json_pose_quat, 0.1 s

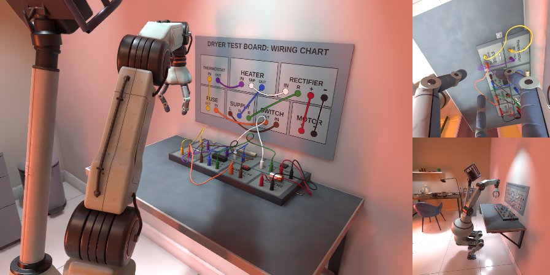R 456 264 215, 0 -1 -100, 69 -73 0, 61, tips 0 -38 147, 34 19 147, -33 19 147. Base. Camera -260 -480 505, 71 61 -36, 65 -76 1
{"arm": {"position": [0.456, 0.264, 0.215], "rotation": [0.002, 0.929, 0.370, -0.002], "gripper": 0.061, "thumb": [0.000, -0.038, 0.147], "index": [0.034, 0.019, 0.147], "middle": [-0.033, 0.019, 0.147]}, "base": [0.000, 0.000, 0.000]}

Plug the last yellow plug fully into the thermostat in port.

{"done": true}
